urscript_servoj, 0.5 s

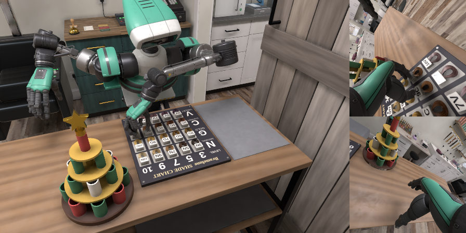R joints 79 131 -32 129 107 -72 35, 366 -436 1024, 1 -1 -100, 92 -38 1, 96, tips 15 -12 123, 21 106 124, 4 106 125, -13 107 122, -28 104 102. L joints 131 12 -97 95 108 -54 -12, 466 -149 909, 18 11 -98, 0 99 11, 35, tips 15 -21 125, 23 -69 124, 7 -73 125, -10 -41 64, -22 -40 58. Torso joints 115. Base. Camera 1183 -271 1503, -75 28 -60, 35 94 0
servoj([1.3820, 2.2916, -0.5533, 2.2480, 1.8591, -1.2643, 0.6131]) # right
rq_move(0) # right
set_thumb([0.015, -0.012, 0.123]) # right
set_index([0.021, 0.106, 0.124]) # right
set_middle([0.004, 0.106, 0.125]) # right
set_ring([-0.013, 0.107, 0.122]) # right
set_little([-0.028, 0.104, 0.102]) # right
servoj([2.2844, 0.2076, -1.6972, 1.6569, 1.8840, -0.9460, -0.2031]) # left
rq_move(161) # left
set_thumb([0.015, -0.021, 0.125]) # left
set_index([0.023, -0.069, 0.124]) # left
set_middle([0.007, -0.073, 0.125]) # left
set_ring([-0.010, -0.041, 0.064]) # left
set_little([-0.022, -0.040, 0.058]) # left
set_torso([0.115])
set_base([0.000, 0.000, 0.0000])

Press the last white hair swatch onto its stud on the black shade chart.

servoj([1.3727, 2.2846, -0.5455, 2.2408, 1.8575, -1.2665, 0.6151]) # right
servoj([2.2598, 0.2033, -1.7254, 1.6661, 1.8544, -0.9287, -0.1963]) # left
rq_move(151) # left
set_thumb([0.015, -0.020, 0.125]) # left
set_index([0.025, -0.077, 0.127]) # left
set_middle([0.007, -0.073, 0.126]) # left
set_ring([-0.010, -0.040, 0.066]) # left
set_torso([0.114])
set_base([0.000, 0.000, -0.0003])
